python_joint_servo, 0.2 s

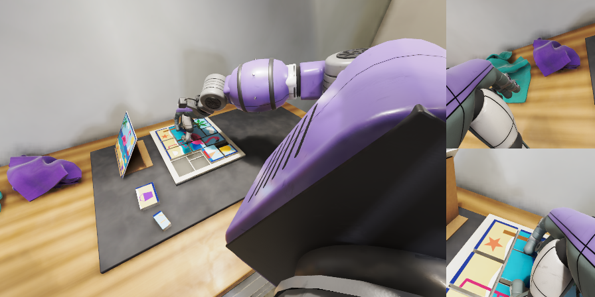R joints -35 92 55 102 64 -38 64, 534 -451 27, 19 28 -94, 86 -50 2, 24, tips 16 20 106, 16 74 108, 7 44 64, -11 42 57. L joints 121 14 -63 113 57 -115 82, 484 -31 206, 0 0 -100, -100 0 0, 96, tips 15 12 123, 21 -106 124, 4 -106 125, -13 -107 122. Torso joints 313. Base. Head -61 40. Camera 158 -74 403, 38 -67 -64, -87 -49 0
right.servo_j([-0.613, 1.600, 0.955, 1.783, 1.124, -0.659, 1.120])
right.gripper.move(0.024)
right.move_thumb(0.016, 0.020, 0.106)
right.move_index(0.016, 0.074, 0.108)
right.move_middle(0.007, 0.044, 0.064)
right.move_ring(-0.011, 0.042, 0.057)
left.servo_j([2.109, 0.248, -1.104, 1.970, 0.991, -2.015, 1.423])
left.gripper.move(0.096)
left.move_thumb(0.015, 0.012, 0.123)
left.move_index(0.021, -0.106, 0.124)
left.move_middle(0.004, -0.106, 0.125)
left.move_ring(-0.013, -0.107, 0.122)
torso.move(0.313)
base.move(0.000, 0.000, 0.000)
head.move(-1.059, 0.698)

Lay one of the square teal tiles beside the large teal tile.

right.move_thumb(0.016, 0.019, 0.106)
right.move_index(0.016, 0.075, 0.108)
right.move_middle(0.007, 0.044, 0.065)
